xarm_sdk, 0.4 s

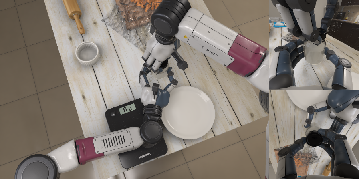R 681 -160 161, -1 0 -100, -28 96 0, 43, tips 0 -31 144, 23 20 146, 0 30 146, -23 19 146. L 674 -157 105, 85 -50 -15, -51 -86 0, 52, tips 0 35 144, 23 -35 146, 0 -34 146, -23 -33 146. Camera 407 28 830, 30 -10 -95, -35 -94 -1
right.set_servo_cartesian([681.1, -159.6, 160.9, 180.0, -0.7, -163.8])
right.set_gripper_position(290)
right.move_thumb(0.0, -30.5, 144.1)
right.move_index(23.0, 19.8, 146.1)
right.move_middle(0.0, 30.2, 146.4)
right.move_ring(-23.0, 19.1, 146.0)
left.set_servo_cartesian([674.2, -157.0, 104.8, -179.4, -81.6, -31.0])
left.set_gripper_position(349)
left.move_thumb(0.0, 35.4, 144.3)
left.move_index(23.0, -35.0, 146.3)
left.move_middle(0.0, -34.1, 146.2)
left.move_ring(-23.0, -33.0, 146.2)

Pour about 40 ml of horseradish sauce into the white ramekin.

right.set_servo_cartesian([681.8, -157.6, 161.7, 179.4, -1.3, -114.1])
right.set_gripper_position(189)
right.move_thumb(0.0, 0.3, 131.5)
right.move_index(23.0, 2.9, 140.0)
right.move_middle(0.0, 10.7, 141.3)
right.move_ring(-23.0, 2.6, 140.0)
left.set_servo_cartesian([673.6, -156.9, 105.2, -179.4, -81.6, -31.5])
left.set_gripper_position(251)
left.move_thumb(0.0, 2.2, 133.0)
left.move_index(23.0, -17.1, 142.8)
left.move_middle(0.0, -16.1, 142.4)
left.move_ring(-23.0, -14.4, 142.3)
